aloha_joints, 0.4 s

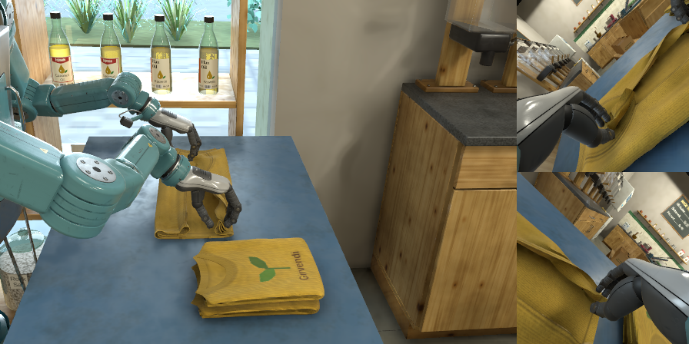R joints 68 9 -92 88 13 -79 90, 533 25 829, 19 0 -98, 98 0 19, 20, tips 15 29 125, 21 64 126, 4 64 126. L joints -1 36 -1 121 21 -60 21, 461 329 831, 18 0 -98, -98 0 -18, 15, tips 15 -31 125, 22 -61 125, 4 -62 125. Torso joints 300. Base. Camera 477 -919 1417, 13 89 -45, 99 -12 5
[-0.026, 0.627, -0.021, 2.105, 0.361, -1.051, 0.367, 0.16, 0.015, -0.031, 0.125, 0.022, -0.061, 0.125, 0.004, -0.062, 0.125, 1.192, 0.153, -1.613, 1.536, 0.225, -1.378, 1.569, 0.21, 0.015, 0.029, 0.125, 0.021, 0.064, 0.126, 0.004, 0.064, 0.126, 0.300, 0.000, 0.000, 0.000]

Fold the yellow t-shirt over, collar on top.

[0.010, 0.652, -0.032, 2.112, 0.409, -1.151, 0.373, 0.28, 0.015, -0.024, 0.125, 0.021, -0.069, 0.126, 0.004, -0.070, 0.125, 1.199, 0.154, -1.580, 1.537, 0.314, -1.388, 1.522, 0.33, 0.015, 0.021, 0.125, 0.021, 0.071, 0.125, 0.004, 0.072, 0.125, 0.300, 0.000, 0.000, 0.000]
